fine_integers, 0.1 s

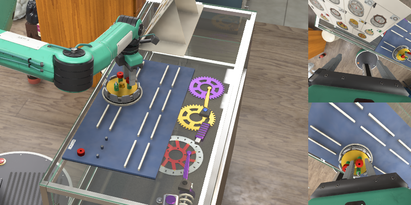R 558 -96 81, 0 0 -100, 50 -87 0, 33. L 560 290 304, 0 0 -100, 0 -100 0, 110. Base. Camera 625 -1501 1170, 1 76 -65, 100 0 2
55761,-9599,8119,30339,8127,8,3261,55965,28965,30429,31402,17,-40,11000,0,0,0

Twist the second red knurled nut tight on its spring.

55707,-9625,8136,28965,12144,-10,0,55953,28963,30443,31403,17,-47,11000,-5,-6,-3
